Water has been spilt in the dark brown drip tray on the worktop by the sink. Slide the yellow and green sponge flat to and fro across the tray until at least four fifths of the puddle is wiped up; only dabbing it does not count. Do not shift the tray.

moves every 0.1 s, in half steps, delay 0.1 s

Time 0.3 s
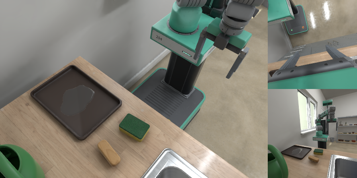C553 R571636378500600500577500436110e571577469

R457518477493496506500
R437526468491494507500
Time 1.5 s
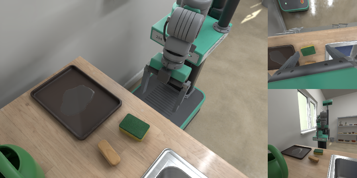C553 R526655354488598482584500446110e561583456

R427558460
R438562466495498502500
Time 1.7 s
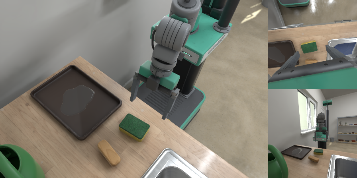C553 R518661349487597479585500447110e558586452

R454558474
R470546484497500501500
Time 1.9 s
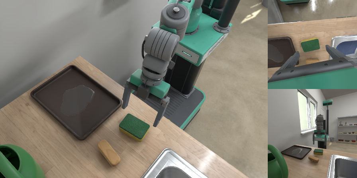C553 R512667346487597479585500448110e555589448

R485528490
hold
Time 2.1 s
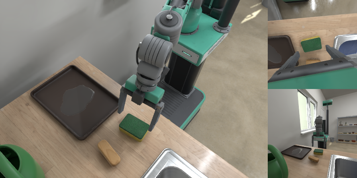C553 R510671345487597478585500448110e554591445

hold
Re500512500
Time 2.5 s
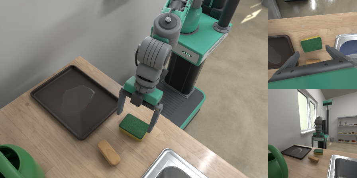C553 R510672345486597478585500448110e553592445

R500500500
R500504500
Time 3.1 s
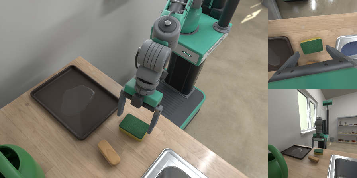C553 R510676345486597478585500448110e553593445

R503546503
R499536502
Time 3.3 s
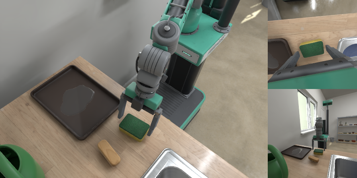C553 R511681346486597478585500448110e553594445

R500518500
hold
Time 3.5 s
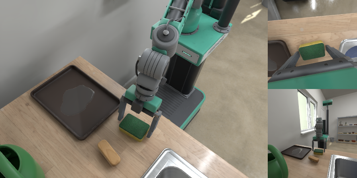C553 R510684346486597478585500448110e553595445

Re500512500
hold
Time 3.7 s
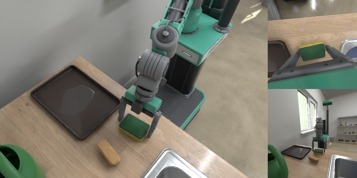C553 R511685346486597478585500448110e553596445

hold
R500500500500500500475
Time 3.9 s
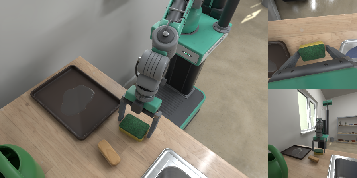C553 R511685346486597478585500448110e553596445

hold
hold
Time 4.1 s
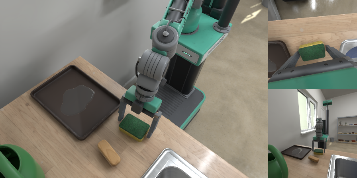C553 R511685346486597478585500448110e553596445

hold
hold
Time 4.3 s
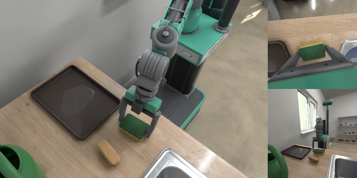C553 R511685346486597478585500448100e553596445

hold
hold
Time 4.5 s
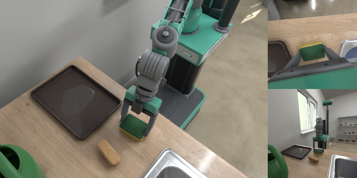C553 R511685346486597478585500448086e553596445

hold
hold
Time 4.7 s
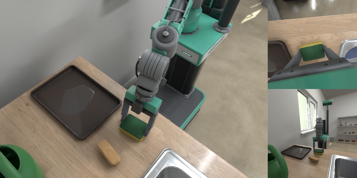C553 R511685346486597478585500448086e553596445

R498490499
R498474499
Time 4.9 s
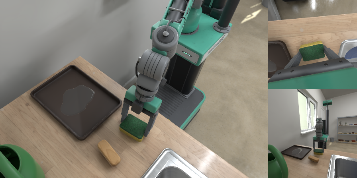C553 R511685346486597478585500448086e553596445

R497454501500502500500
R494440504
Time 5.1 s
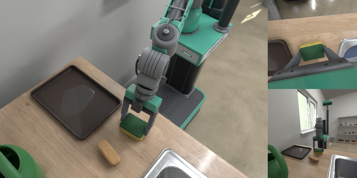C553 R510681346486597478585500448086e553596445

R484444513500504500500
R470458523500506500500
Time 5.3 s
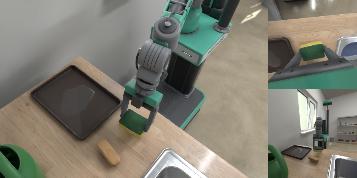C553 R510675346486596478585500447086e554594446

R452476537500506500500
R434490550500506500500
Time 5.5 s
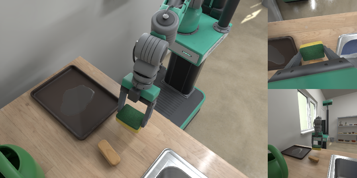C553 R506671349486596478583500445086e553592448

R420498560500508500500
R415500562502508501500
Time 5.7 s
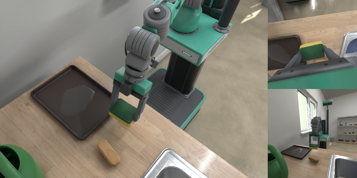C553 R499671354485596478582500443086e552590450

R415500562502506501500
R415500562500506500500
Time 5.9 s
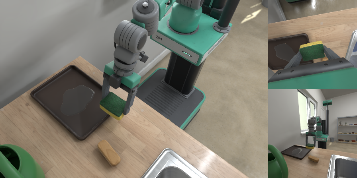C553 R490671361485597479581500441086e549590453

R425504557500506500500
R440514546502506501500
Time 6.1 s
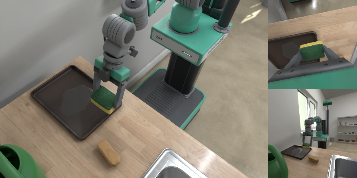C553 R482671367484596479580500439086e547589455

R461524530502506501500
R477530515500506500500
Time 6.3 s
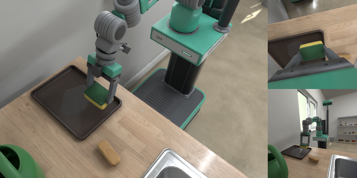C553 R476673371484597480578500438086e545589456

R488526508
hold
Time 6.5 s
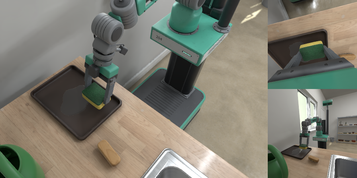C553 R474675372484597480577500436086e544590456

hold
hold
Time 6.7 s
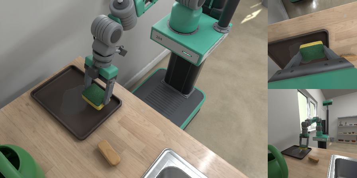C553 R474677373484597480577500436086e543590456

R500514500
R500530500
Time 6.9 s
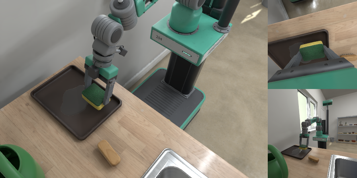C553 R474677372484597480577500436086e543590456

R499538502
R499530502
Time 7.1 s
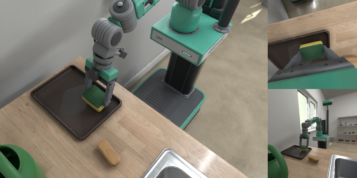C553 R474680373484597480577500436086e543591456

R500516500
R500506500
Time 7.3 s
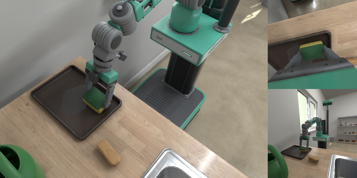C553 R474683373484597480577500436086e543592455

hold
hold
